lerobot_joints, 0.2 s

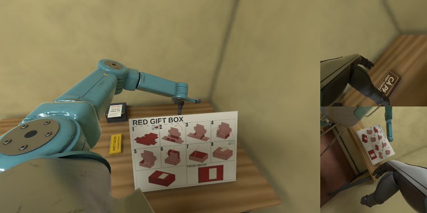R joints 38 100 -70 130 -36 17 74, 330 -292 126, 33 15 -93, 24 94 23, 70, tips 15 4 124, 21 89 126, 4 89 125. L joints 94 58 -110 85 45 -64 96, 579 471 113, 6 5 -100, -64 -76 -7, 96, tips 15 10 123, 21 -103 125, 4 -104 126. Torso joints 307. Base. Head 51 38. Camera 122 68 595, 49 62 -61, 78 -62 0
{"right_j1.pos": 38.3, "right_j2.pos": 99.6, "right_j3.pos": -69.6, "right_j4.pos": 130.1, "right_j5.pos": -36.4, "right_j6.pos": 17.2, "right_j7.pos": 74.1, "right_grip.pos": 73, "right_thumb_x.pos": 15.1, "right_thumb_y.pos": 4.0, "right_thumb_z.pos": 124.4, "right_index_x.pos": 20.7, "right_index_y.pos": 89.2, "right_index_z.pos": 125.6, "right_middle_x.pos": 3.8, "right_middle_y.pos": 89.0, "right_middle_z.pos": 125.3, "left_j1.pos": 94.1, "left_j2.pos": 58.1, "left_j3.pos": -109.8, "left_j4.pos": 84.7, "left_j5.pos": 45.2, "left_j6.pos": -64.1, "left_j7.pos": 96.2, "left_grip.pos": 100, "left_thumb_x.pos": 14.9, "left_thumb_y.pos": 10.2, "left_thumb_z.pos": 123.3, "left_index_x.pos": 21.4, "left_index_y.pos": -102.9, "left_index_z.pos": 125.2, "left_middle_x.pos": 4.3, "left_middle_y.pos": -104.0, "left_middle_z.pos": 125.5, "t1.pos": 306.7, "forward.pos": 0.0, "left.pos": 0.0, "turn_left.pos": 0.0, "pan.pos": 51.5, "tilt.pos": 37.8}

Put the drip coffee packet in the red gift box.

{"right_j1.pos": 38.4, "right_j2.pos": 99.6, "right_j3.pos": -69.7, "right_j4.pos": 130.0, "right_j5.pos": -36.2, "right_j6.pos": 17.2, "right_j7.pos": 73.8, "right_grip.pos": 73, "right_thumb_x.pos": 15.2, "right_thumb_y.pos": 4.0, "right_thumb_z.pos": 124.4, "right_index_x.pos": 20.7, "right_index_y.pos": 89.2, "right_index_z.pos": 125.6, "right_middle_x.pos": 3.8, "right_middle_y.pos": 89.1, "right_middle_z.pos": 125.3, "left_j1.pos": 91.2, "left_j2.pos": 52.6, "left_j3.pos": -110.4, "left_j4.pos": 73.7, "left_j5.pos": 51.3, "left_j6.pos": -67.3, "left_j7.pos": 103.2, "left_grip.pos": 100, "left_thumb_x.pos": 15.0, "left_thumb_y.pos": 10.8, "left_thumb_z.pos": 123.1, "left_index_x.pos": 21.4, "left_index_y.pos": -104.4, "left_index_z.pos": 125.5, "left_middle_x.pos": 4.3, "left_middle_y.pos": -104.0, "left_middle_z.pos": 125.6, "t1.pos": 306.9, "forward.pos": -0.2, "left.pos": 0.0, "turn_left.pos": 0.0, "pan.pos": 51.3, "tilt.pos": 37.9}
